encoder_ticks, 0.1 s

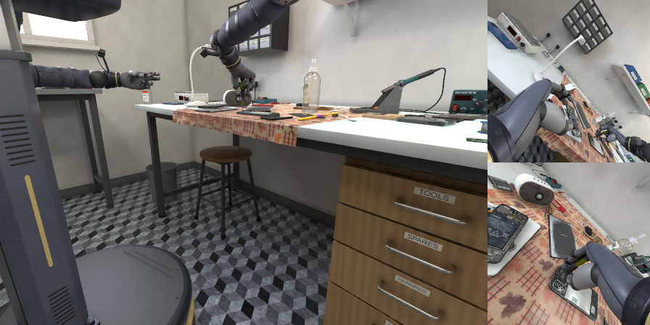R joints 61 42 -91 107 16 -68 89, 555 -158 818, 14 0 -99, 99 -10 14, 4, tips 15 38 124, 24 57 125, 6 57 125, -10 42 57, -22 41 52. L joints -17 26 7 103 120 -36 -3, 471 229 904, 29 -96 0, -96 -29 0, 35, tips 15 -22 124, 24 -72 125, 6 -72 125, -10 -40 66, -22 -39 59. Torso joints 704. Base. Camera -283 -670 856, 82 49 -29, 52 -86 0
2737,2531,1010,3261,2232,1271,3056,4,15,38,124,24,57,125,6,57,125,-10,42,57,-22,41,52,1860,2349,2127,3221,3412,1635,2012,35,15,-22,124,24,-72,125,6,-72,125,-10,-40,66,-22,-39,59,704,0,0,2048

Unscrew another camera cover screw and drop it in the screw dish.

2736,2531,1010,3259,2232,1273,3056,0,16,50,120,22,49,122,6,52,123,-10,43,56,-21,42,52,1860,2349,2127,3220,3411,1635,2012,35,16,-22,124,24,-71,125,6,-72,125,-10,-40,66,-21,-39,59,704,0,0,2048
